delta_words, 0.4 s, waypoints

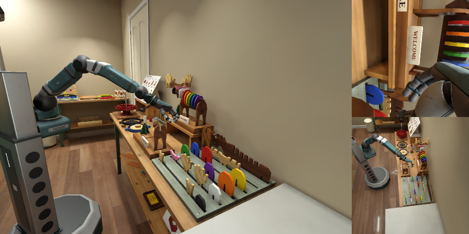R -11 269 923, 49 66 -57, 75 1 66, 25, tips 15 27 124, 24 66 125, 6 67 126. Base. Camera 1254, 1 26 97, 100 -3 0

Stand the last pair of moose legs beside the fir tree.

R up 1 near 1 tipaway 0 open 1t500500500i500500500 B592493407
